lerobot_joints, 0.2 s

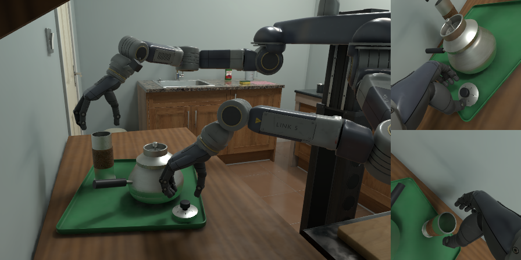R joints 25 90 -82 56 68 -64 29, 704 -157 197, 0 0 -100, 100 9 0, 78, tips 15 0 124, 21 93 126, 4 93 126, -13 94 122, -27 92 108. L joints 42 67 -86 92 60 -58 10, 542 96 73, 0 0 -100, -78 62 0, 45, tips 15 -17 124, 21 -77 125, 4 -77 125, -12 -77 122, -28 -79 109. Torso joints 569. Base. Camera 792 684 422, -41 -87 -29, -91 42 2
{"right_j1.pos": 24.8, "right_j2.pos": 90.2, "right_j3.pos": -81.6, "right_j4.pos": 56.4, "right_j5.pos": 68.0, "right_j6.pos": -63.8, "right_j7.pos": 29.5, "right_grip.pos": 81, "right_thumb_x.pos": 14.8, "right_thumb_y.pos": 0.3, "right_thumb_z.pos": 124.4, "right_index_x.pos": 20.6, "right_index_y.pos": 92.9, "right_index_z.pos": 125.7, "right_middle_x.pos": 3.8, "right_middle_y.pos": 93.4, "right_middle_z.pos": 125.6, "right_ring_x.pos": -12.8, "right_ring_y.pos": 93.8, "right_ring_z.pos": 121.7, "right_little_x.pos": -27.2, "right_little_y.pos": 92.1, "right_little_z.pos": 108.1, "left_j1.pos": 42.4, "left_j2.pos": 66.7, "left_j3.pos": -85.6, "left_j4.pos": 91.5, "left_j5.pos": 60.4, "left_j6.pos": -57.9, "left_j7.pos": 10.1, "left_grip.pos": 47, "left_thumb_x.pos": 15.2, "left_thumb_y.pos": -16.8, "left_thumb_z.pos": 124.4, "left_index_x.pos": 21.1, "left_index_y.pos": -76.5, "left_index_z.pos": 125.0, "left_middle_x.pos": 3.9, "left_middle_y.pos": -76.7, "left_middle_z.pos": 125.1, "left_ring_x.pos": -12.4, "left_ring_y.pos": -77.4, "left_ring_z.pos": 121.9, "left_little_x.pos": -27.8, "left_little_y.pos": -79.3, "left_little_z.pos": 108.9, "t1.pos": 568.6, "forward.pos": 0.0, "left.pos": 0.0, "turn_left.pos": 0.0}

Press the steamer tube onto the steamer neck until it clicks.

{"right_j1.pos": 24.8, "right_j2.pos": 88.0, "right_j3.pos": -82.7, "right_j4.pos": 56.8, "right_j5.pos": 66.4, "right_j6.pos": -62.0, "right_j7.pos": 30.5, "right_grip.pos": 81, "right_thumb_x.pos": 14.8, "right_thumb_y.pos": 1.3, "right_thumb_z.pos": 124.4, "right_index_x.pos": 21.0, "right_index_y.pos": 92.4, "right_index_z.pos": 125.6, "right_middle_x.pos": 3.8, "right_middle_y.pos": 94.3, "right_middle_z.pos": 125.5, "right_ring_x.pos": -12.7, "right_ring_y.pos": 93.4, "right_ring_z.pos": 121.8, "right_little_x.pos": -27.6, "right_little_y.pos": 94.3, "right_little_z.pos": 107.2, "left_j1.pos": 42.5, "left_j2.pos": 64.1, "left_j3.pos": -87.3, "left_j4.pos": 90.0, "left_j5.pos": 58.2, "left_j6.pos": -55.6, "left_j7.pos": 9.2, "left_grip.pos": 37, "left_thumb_x.pos": 15.2, "left_thumb_y.pos": -21.7, "left_thumb_z.pos": 124.4, "left_index_x.pos": 21.1, "left_index_y.pos": -72.6, "left_index_z.pos": 125.0, "left_middle_x.pos": 3.9, "left_middle_y.pos": -71.9, "left_middle_z.pos": 125.1, "left_ring_x.pos": -12.4, "left_ring_y.pos": -71.5, "left_ring_z.pos": 121.9, "left_little_x.pos": -27.8, "left_little_y.pos": -73.6, "left_little_z.pos": 108.9, "t1.pos": 570.3, "forward.pos": -0.1, "left.pos": 0.0, "turn_left.pos": 0.0}
